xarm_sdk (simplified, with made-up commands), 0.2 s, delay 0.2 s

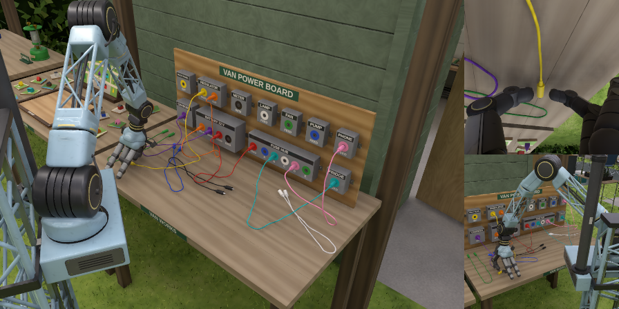R 253 604 18, -22 12 -97, -69 -72 7, 26, tips 0 -26 157, 30 124 157, 0 23 160, -30 124 157. Base. Camera 178 -888 985, 29 79 -54, 94 -34 1
arm.set_servo_cartesian([253.0, 603.5, 18.0, 175.8, 13.9, -44.7])
arm.set_gripper_position(145)
arm.move_thumb(0.0, -25.9, 157.3)
arm.move_index(30.3, 124.4, 157.2)
arm.move_middle(0.0, 23.4, 159.9)
arm.move_ring(-30.3, 124.5, 157.2)
base.move(0.0, 0.0, 0.0)

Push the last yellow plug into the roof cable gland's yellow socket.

arm.set_servo_cartesian([252.3, 604.8, 3.2, 175.9, 13.9, -44.7])
arm.set_gripper_position(147)
arm.move_thumb(0.0, -25.6, 157.8)
arm.move_index(30.3, 124.3, 157.4)
arm.move_middle(0.0, 23.5, 159.8)
arm.move_ring(-30.3, 124.9, 157.1)
